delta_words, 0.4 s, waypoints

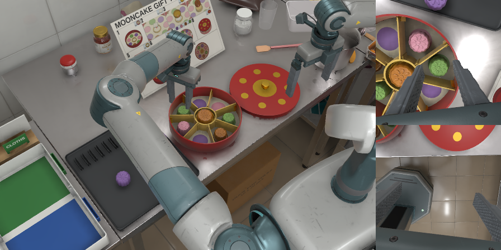R 362 911 842, 0 100 0, 87 0 49, 128. L -31 1063 900, 0 100 0, -89 0 46, 52. Camera 1159, 0 80 60, 100 0 0

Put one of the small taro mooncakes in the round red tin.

R left 1 tipaway 0 L left 55 down 6 near 84 cw 8 open 5
